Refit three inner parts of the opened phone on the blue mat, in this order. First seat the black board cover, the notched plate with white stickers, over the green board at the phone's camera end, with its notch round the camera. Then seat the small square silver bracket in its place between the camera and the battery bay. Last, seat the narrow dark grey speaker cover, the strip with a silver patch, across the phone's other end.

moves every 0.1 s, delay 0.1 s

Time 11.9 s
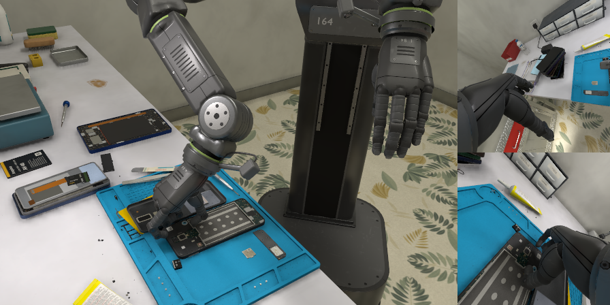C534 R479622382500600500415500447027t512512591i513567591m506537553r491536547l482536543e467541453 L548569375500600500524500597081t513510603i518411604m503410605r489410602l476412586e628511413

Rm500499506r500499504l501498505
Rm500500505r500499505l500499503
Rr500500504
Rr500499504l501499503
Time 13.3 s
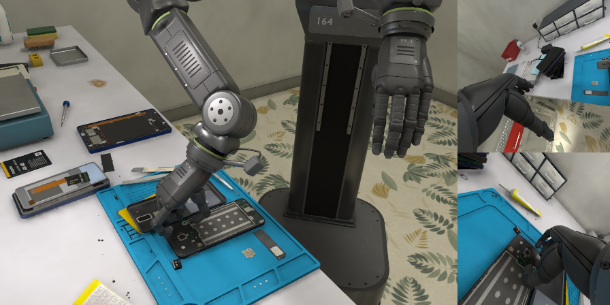C534 R481620381500600500415500447021t513516591i513563592m506536562r491534555l482533550e468540452 L548569375500600500524500597081t513510603i518411604m503410605r489410602l476412586e628511413

R539492487t501500500i500495500l500500501
R547494485t500501500e536497474 Le498501499
R546497485500501500500t500504500i500497500e539496474
R539500488t500504500e536496478
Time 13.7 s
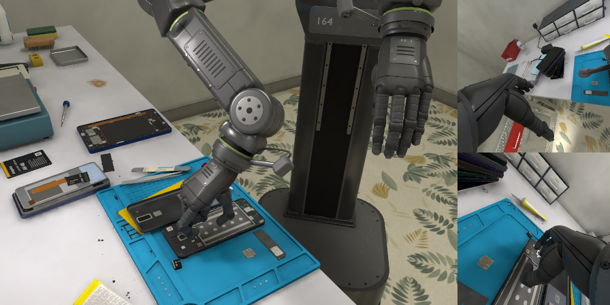C534 R493617377500600500415500448019t514516591i514559591m506537562r491534555l482533550e475540446 L548569375500600500524500597081t513510603i518411604m503410605r489410602l476412586e628511413

R529503491t500502499i500497499l500500499e527502485
R520504494t500501500i500499500
R512503497i500499500
Rt501504499i501496499m500500498r500500499l500500499
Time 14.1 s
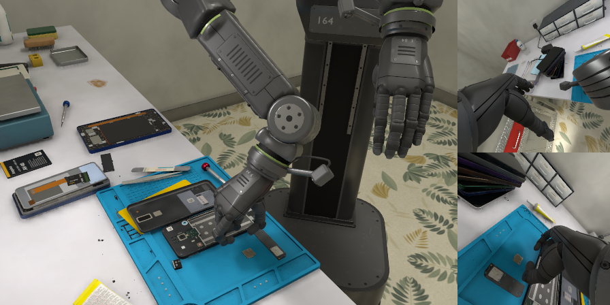C534 R504618373500600500414500449015t514520590i514557591m506537562r491534555l482533550e485539440 L548569374500600500524500597081t513510603i518411604m503410605r489410602l476412586e628511413

R502500501t501501500i500501500m500499500r500500501l501500500
Rr500500501
Rm500500501l500500501
hold
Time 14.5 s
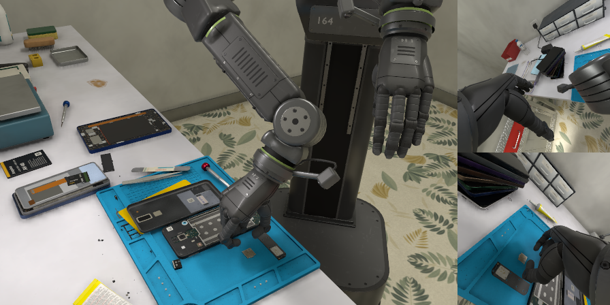C534 R505619372500600500414500449012t515521590i515557591m506536562r491534555l482533550e486539440 L548569375500600500524500597081t513510603i518411604m503410605r489410602l476412586e628511413

hold
hold
R499499501
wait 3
R502505499
